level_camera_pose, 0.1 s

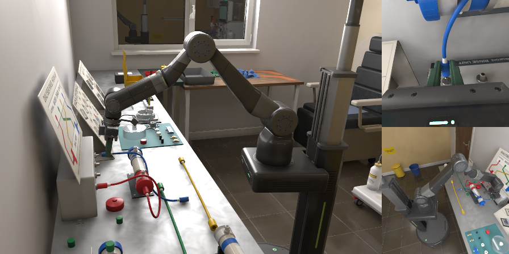R -314 570 1189, -17 98 -5, 28 0 -96, 16. Base. Camera 663, 1 36 93, 100 -3 0
R421643547483598495528500404016 B500500500

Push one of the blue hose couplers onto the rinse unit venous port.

R420643547484599495528499404000
